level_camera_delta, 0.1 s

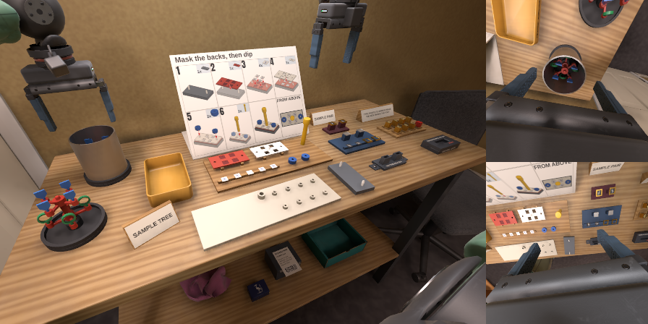R 229 125 624, 0 100 0, 88 0 48, 110. L -368 223 472, 0 100 0, -91 0 -41, 110. Camera 390, 0 58 81, 100 0 0

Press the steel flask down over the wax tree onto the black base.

R500499499 L508481459500500500500
